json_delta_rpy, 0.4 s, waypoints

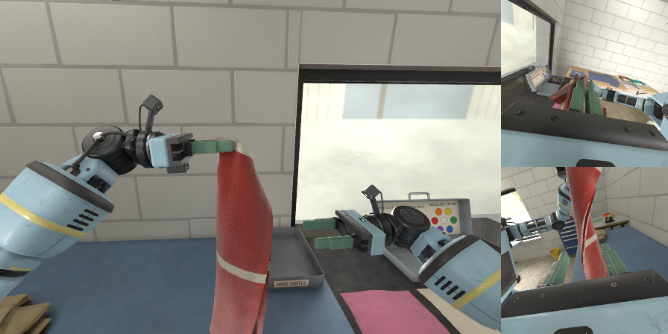R 577 -171 1140, -1 100 -3, 100 1 -1, 59. L 583 12 1332, 0 -100 4, -100 0 1, 5. Base. Head -4 14. Camera 197 -7 1386, 97 -7 -24, -7 -100 0

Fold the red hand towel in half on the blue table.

{"right": {"position": {"x": -11.1, "y": -10.5, "z": -78.8}, "rotation": {"roll": -1.8, "pitch": -0.1, "yaw": -1.0}}, "left": {"position": {"x": -0.5, "y": 0.2, "z": 10.0}, "rotation": {"roll": -0.1, "pitch": -0.2, "yaw": 0.0}, "grip": 0.00}, "base": {"forward": -0.2, "left": 0.0, "turn_left": 0.0}}
